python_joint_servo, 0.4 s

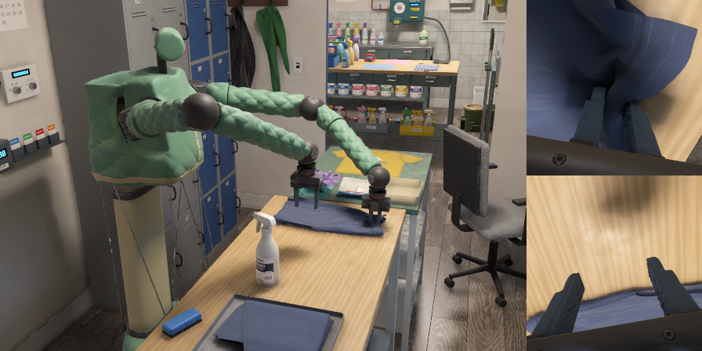R joints 112 39 -128 111 -82 62 155, 727 -175 1031, 0 0 -100, -100 2 0, 64. L joints 85 17 -112 62 99 -69 -46, 948 71 866, -5 1 -100, 100 -1 -5, 20. Torso joints 783. Base. Camera 1237 -2026 1861, -32 88 -35, 94 33 -3
right.servo_j([1.948, 0.676, -2.229, 1.931, -1.430, 1.086, 2.712])
right.gripper.move(0.064)
left.servo_j([1.488, 0.299, -1.959, 1.088, 1.726, -1.204, -0.808])
left.gripper.move(0.020)
torso.move(0.783)
base.move(0.000, 0.000, 0.000)

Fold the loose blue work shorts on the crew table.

left.servo_j([1.486, 0.312, -1.958, 1.116, 1.720, -1.194, -0.794])
left.gripper.move(0.007)
